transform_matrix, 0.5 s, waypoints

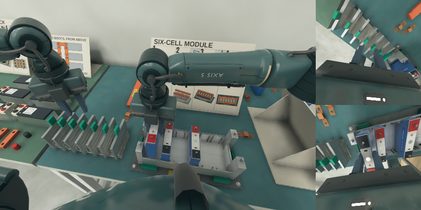R 353 65 135, 0 1 -100, 0 -100 -1, 27. L 349 302 180, 1 0 -100, 50 -87 0, 33. Base. Head 10 46. Camera 109 13 493, 69 12 -72, 17 -99 0
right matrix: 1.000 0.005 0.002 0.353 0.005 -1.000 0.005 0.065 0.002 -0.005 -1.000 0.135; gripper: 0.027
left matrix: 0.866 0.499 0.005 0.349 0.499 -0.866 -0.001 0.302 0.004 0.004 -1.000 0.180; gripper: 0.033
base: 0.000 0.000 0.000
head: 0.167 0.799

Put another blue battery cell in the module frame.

right matrix: 1.000 0.004 0.000 0.353 0.004 -1.000 0.004 0.065 0.000 -0.004 -1.000 0.098; gripper: 0.000
left matrix: 0.866 0.499 0.006 0.349 0.499 -0.866 -0.001 0.302 0.004 0.004 -1.000 0.180
